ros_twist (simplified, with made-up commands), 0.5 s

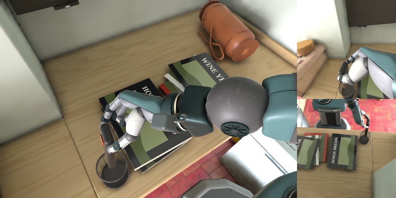R 438 343 266, 4 73 -69, 98 -16 -11, 25, tips 15 18 124, 15 72 125, 6 45 63. Camera 274 377 614, 45 -35 -82, -56 -83 4

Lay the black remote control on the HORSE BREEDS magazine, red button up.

twist: {linear: {x: 0.092, y: -0.104, z: 0.013}, angular: {x: 0.37, y: -0.14, z: -0.41}}
gripper: {position: 0.010}
thumb: {thumb_x: 0.000, thumb_y: 0.000, thumb_z: 0.000}
index: {index_x: 0.000, index_y: 0.000, index_z: 0.000}
middle: {middle_x: 0.000, middle_y: 0.000, middle_z: 0.000}
